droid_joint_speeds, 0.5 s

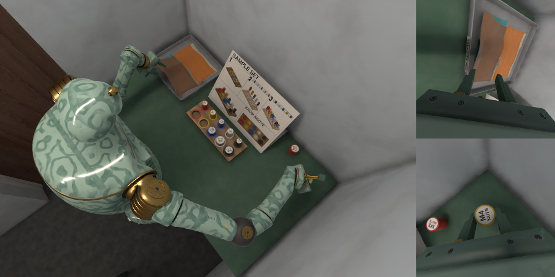R joints 57 59 -59 70 65 -63 -116, 596 -555 92, 49 -30 -82, -50 -86 1, 41. L joints 13 11 11 130 67 -135 135, 446 313 139, 52 -3 -85, 85 -8 52, 45. Torso joints 345. Base. Camera 149 -416 1164, 21 26 -94, 76 -66 -1

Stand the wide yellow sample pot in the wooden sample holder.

[-0.11, 0.20, -0.02, 0.63, -0.06, -0.20, 0.39, 0.66, 0.00, 0.00, 0.00, 0.00, 0.00, 0.00, 0.00, 0.59, 0.000, 0.000, 0.000, 0.000]
